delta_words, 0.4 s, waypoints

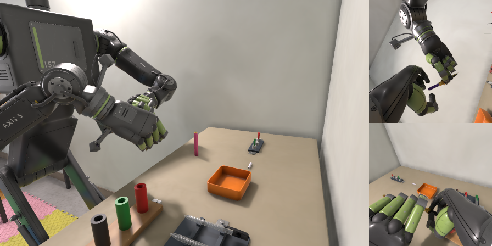R -89 177 482, 14 79 59, 94 7 -32, 0, tips 14 37 106, 19 56 108, 6 45 63, -10 43 56, -22 41 51. L -72 141 513, 93 25 -28, -3 80 60, 17, tips 16 -24 106, 17 -70 107, 6 -44 74, -10 -40 66, -22 -39 60. Base. Camera 1087, -1 27 96, 100 4 0

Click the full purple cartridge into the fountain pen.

R left 3 up 13 away 4 tipaway 8 ccw 3 tipleft 4t503515490i504483488m500499500r500500500l501499500 L left 3 up 16 near 1 tipaway 4 cw 8 tipright 10 open 1t500500500i500500500m500500500r500500500l500499500 B500500500
